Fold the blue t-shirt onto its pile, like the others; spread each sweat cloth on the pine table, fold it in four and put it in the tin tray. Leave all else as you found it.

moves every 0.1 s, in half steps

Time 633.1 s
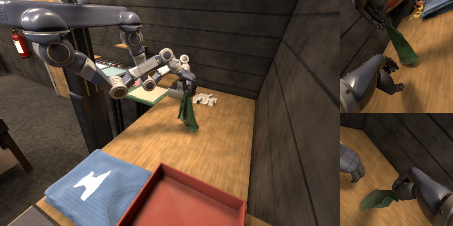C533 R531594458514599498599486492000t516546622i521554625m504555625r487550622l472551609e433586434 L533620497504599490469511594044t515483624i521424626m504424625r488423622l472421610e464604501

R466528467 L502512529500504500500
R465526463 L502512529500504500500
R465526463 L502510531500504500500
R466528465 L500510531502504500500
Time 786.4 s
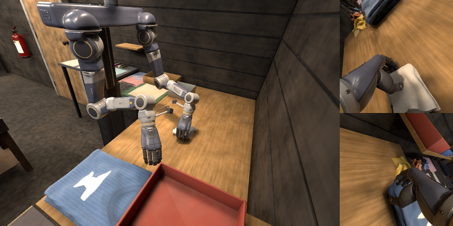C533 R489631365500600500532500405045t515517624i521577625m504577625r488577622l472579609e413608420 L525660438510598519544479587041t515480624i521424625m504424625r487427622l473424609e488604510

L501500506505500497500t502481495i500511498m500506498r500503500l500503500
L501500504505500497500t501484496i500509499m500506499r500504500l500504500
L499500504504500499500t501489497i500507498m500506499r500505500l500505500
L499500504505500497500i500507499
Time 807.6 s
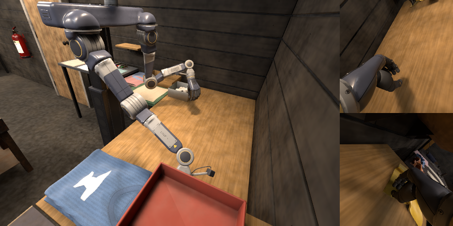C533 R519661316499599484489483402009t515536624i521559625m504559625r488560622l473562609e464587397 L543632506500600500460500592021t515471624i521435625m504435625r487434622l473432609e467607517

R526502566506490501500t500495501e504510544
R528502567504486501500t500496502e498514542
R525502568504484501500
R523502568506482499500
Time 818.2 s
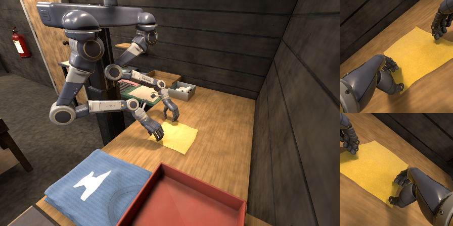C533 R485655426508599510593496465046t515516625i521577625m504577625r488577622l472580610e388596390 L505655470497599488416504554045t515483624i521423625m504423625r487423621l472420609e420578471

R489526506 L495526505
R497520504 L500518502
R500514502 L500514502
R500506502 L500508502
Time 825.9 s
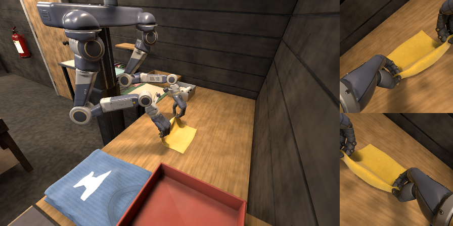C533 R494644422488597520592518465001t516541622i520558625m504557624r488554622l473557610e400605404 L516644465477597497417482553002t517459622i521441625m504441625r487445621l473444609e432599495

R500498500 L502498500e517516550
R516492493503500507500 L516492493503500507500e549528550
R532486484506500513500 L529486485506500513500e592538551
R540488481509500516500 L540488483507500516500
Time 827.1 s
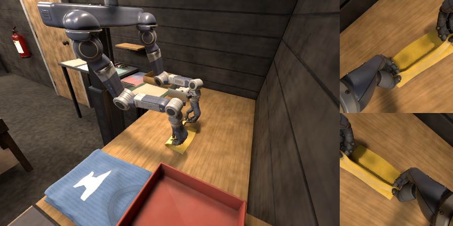C533 R513647412460585535581550471001t516541622i520558624m504557624r488554622l473557610e443601435 L535647456448585512428449548003t517460623i521442624m504442625r487445621l473444609e490603519

R516536489507500516500 L518536491508498514500
R512534492506500513500 L511534494508498514500
R507530495504500511500 L507530495506500511500
R502524498502500509500 L502524498502500509500
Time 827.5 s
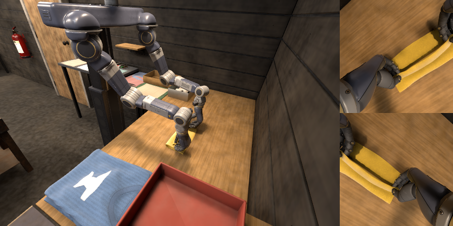C533 R516654411452578539576560474001t516541622i520558624m504557624r488554622l473557610e453597432 L537654455440578516433440545003t517460623i521442624m504442625r487445621l473444609e499599516

R500516498503500505500i500493498 L498518500503500505500
R498508500 L498508500502500502500
R498502500 L498502500
Rt501511496l500499500
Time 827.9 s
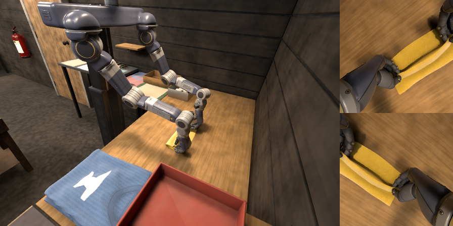C533 R517657410449576540574563475001t516541622i521558625m504557624r488554622l473557610e455596431 L538657455437576517436437544003t517460623i521442624m504442624r487445621l473444609e500599515

hold
hold
Ri500492498m500498500
hold
R496500499m500497499r499499500 L496498499
Rt501512495i499492497l500499500
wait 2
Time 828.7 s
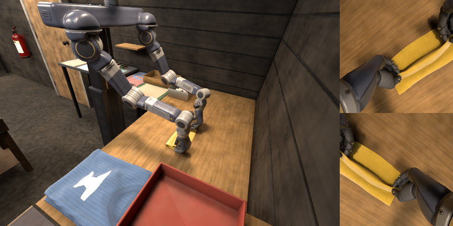C533 R516657410449576540574563475001t516541623i521557625m504557624r487553622l472555610e455596431 L538657455437576517436437544003t517460623i521442624m504442624r487445621l473444609e500599515

R507500495494500489500t501511496 L505500493494500487500t500490496i500507498
R516500493489500475500t500504499i500497499m500501500r500503500l500504500 L513500486489500475500t499497499i500503500m500501500r500497500l500497500
R516500493485500471500t499495501i500502500m500504501r500507500l499508500 L511500488485500471500t498505501i500498501m500498501r500494500l500494500
R511500494485500471500t499490502i500504500m500505501r501508500l500508500 L510500492485500471500t498510502i500495501m500495501r500491500l500494500
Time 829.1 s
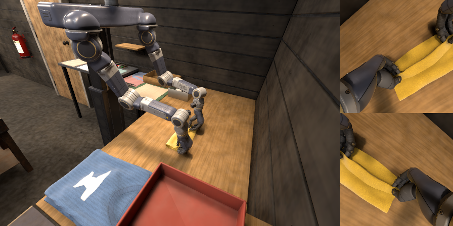C533 R520658409463587533583547470005t516539623i521559625m504559625r487558622l472560610e449599433 L541658452452587510426453549007t516463623i521441625m504440625r487441621l473439609e494601517

R511500494485502471500t499488502i500506500m500506501r500508500l500507500 L512498492485500471500t498510501i500494500m499495500l500493500e458514514
R514500492485502471500t500492501i500505500 L514500492485500471500i500496500
R516500493485500471500t500495500i500504500m500504500r500504500l500504500 L514500492485500471500t500504500i500497500m500497500r500497500l500495500
R514500492485500471500t500498500m500502500 L512500492485500471500
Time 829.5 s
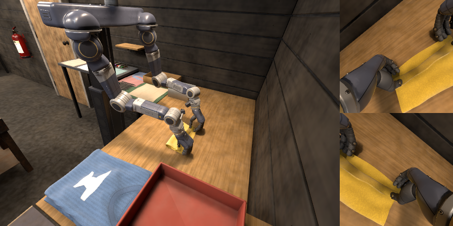C533 R524659407481595524590526466020t515529625i521564625m504564625r487564622l472566610e438603432 L545658450469595501419474552020t515471624i521436625m504436625r487436621l473434610e484605519

R512500492486500469500 L512500492485500471500t500501500
R512500492487500471500 L512500492487500473500
R514500492493500482500 L514500492491500482500
R516500491e516494511 L516500493
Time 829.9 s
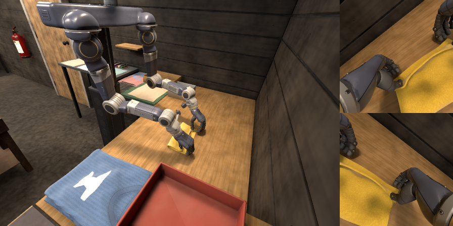C533 R528659404500599515593505465023t515527625i521565625m504565625r488566622l472567610e430606430 L549659448488599491416495554022t515472624i521435625m504434625r487434621l473432610e474607518

R520500492t500501499 L518502491
R520502494 L520500490
R516500489t500501499 L518498491
R516498489t500501500 L516498491
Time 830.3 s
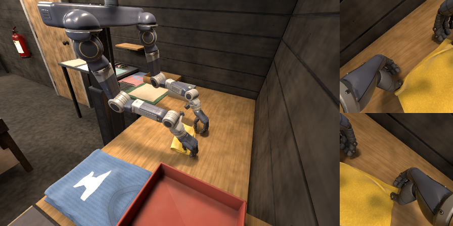C533 R533659403500599516593506465023t515528624i521565625m504565625r488566622l472567610e436604432 L553659446488599491416494554022t515472624i521435625m504434625r487434621l473432610e481605519

R516498489498500500500 L516498489
R518498489t500498500i500503500m500503500r500503500l500503500 L518496489t500503500i500497500m500497500r500497500l500497500
R518490491 L518488489
R516480491t500495500i500504500m500504500r500505500l500505500 L516480491t500504500i500496500m500496500r500496500l500497500
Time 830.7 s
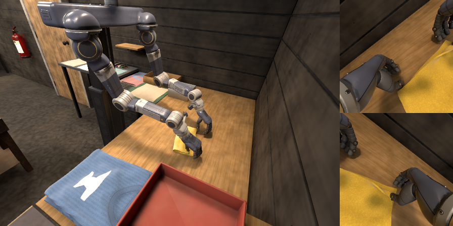C533 R538657400500599515593506465027t515526624i521568625m504568625r488568622l472570610e441602432 L558658443488599491416494554027t515474624i521432625m504432625r487432621l473429610e487604518

R511468494t500496500i500503500m500503500 L511468494t500503500i500497500m500497500r500497500l500497500
R505456497t500495500i500504500m500504500r500504500l500504500 L505456497t500504500i500496500m500497500r500496500l500496500
R496446501i500504500m500504500r500503500l500504500 L494448501t500504500i500496500m500496500r500496500l500496500e511496508
R489448506 L489446506m500497500
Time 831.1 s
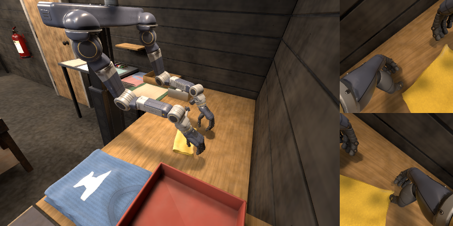C533 R538648400500599515593505465037t515521624i521573625m504573625r487573622l472575610e443601433 L559648443488599491416495554036t515479624i521427625m504428625r487427622l473425610e490603519

R489468504 L491466504
R496488501
hold
hold
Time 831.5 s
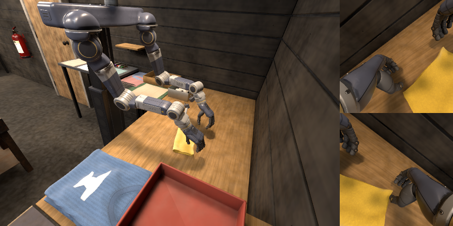C533 R538645400500599515593506465038t515521624i521573625m504574625r487573622l472576610e443601433 L558645443488599491416494554038t515480624i521427625m504427625r487426622l473424610e490603520

R496500499500496500500 L499496506500502500500
R494498501500490500500t500499500r500501500 L500494512502506500500l500499500
R494498501498486498500 L502494519502508498500
R494498501498482498500 L505494525502510498500t500501500i500499500m500499500r500499500
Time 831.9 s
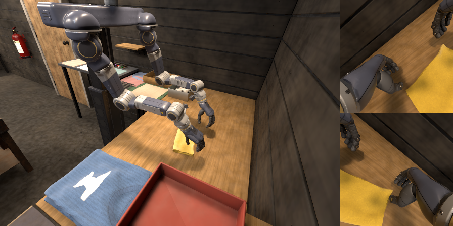C533 R537645400499599514596505471038t515520624i521573625m504574625r487574622l472576610e443601433 L559644446488599493418494557038t515480624i521427625m504426625r487426622l473424610e490603520

R491500502498476498500m500501500 L504494531504512501500
R489500502496472497500i500501501r500501500l501501500 L507492536504514501500t500501500i500499500m500499500l500499500
R489500502496468497500t500499500i500501500 L507490538504516499500
R489498502498468498500i500501500 L506490542504518499500t500502500i500499500m500499500r501499500l500498500
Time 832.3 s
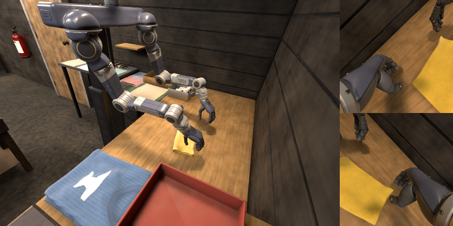C533 R535645401498599511600503495040t515520624i521574625m504574626r487575622l473577610e442602430 L561643455488599498426492566040t515481624i521425625m504425626r487425622l472423610e489602523

R489498502498468498500 L506492542506518501500
R489500502496468497500t500499500i500501500m500501500r500501500l500501500 L508492542506518501500i500499500m500499500r500498500
R491500502496468497500e513496496 L508492542504518499500m500499500
R489498502496468497500t500499500i500501500 L506492544504516499500t501501500i500499500m500499500l500499500
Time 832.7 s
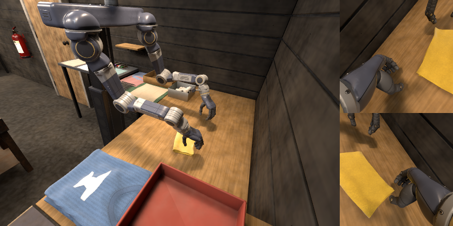C533 R534645401498600508598501519041t515519624i521575625m504575626r487576622l473578610e444602428 L563641464488599503436490576043t514482624i521424625m504424626r487423622l472422610e491601526

R489498504498468498500 L504492544506516501500
R489500504498468498500t500499501i500501500m500501500r500501500l500501500 L504492542506518501500t500501500i500498500m500499500r500499500
R489498504496468497500 L504492542504518501500t500501500
R489498502496468497500t500499500 L506492544504516499500t500501500m500499500r500499500l500499500e512488523
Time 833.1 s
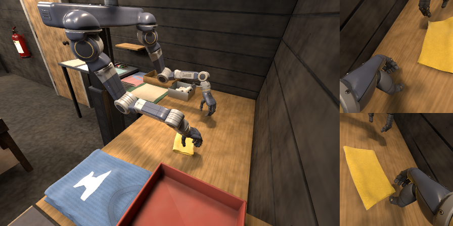C533 R532645402498600505590500543044t515518625i521576625m504576626r487577622l473578610e446601426 L564640474488599508446487583045t515483624i521423625m504423626r487422622l472421610e492600530

R489500502500468498500 L504494544502516498500t500501500
R489500502503468496500i500501500m500501500r500501500l500501500 L504494544500516498500t500501500m500499500r500499500l500499500
R489502502503468494500 L504494544498516498500t500501500
R489502502503468494500t501499500 L502494543498516498500t500501500i500499500m500499500r500499500l500499500
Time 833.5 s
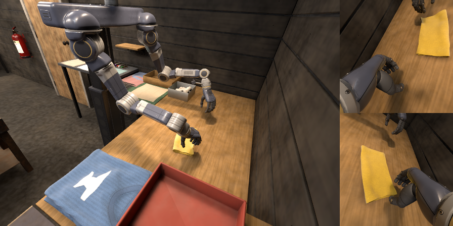C533 R530646402500600506577496564045t515517624i521577625m504577626r487577622l473579610e449600423 L566639484491599509457488589047t515484624i521422625m504422626r487422621l472420610e492598534

R489504502503468496500 L501494545500514498500t500501500
R489504502503468496500t500499500 L503494545500514498500t500501500m500499500r500499500l500499500
R489504502503468494500 L503494545498516498500
R489506502503470494500i500501500r500501500l500501499 L501494545498516498500t500501500i500499500m500499500r500499500l500499500
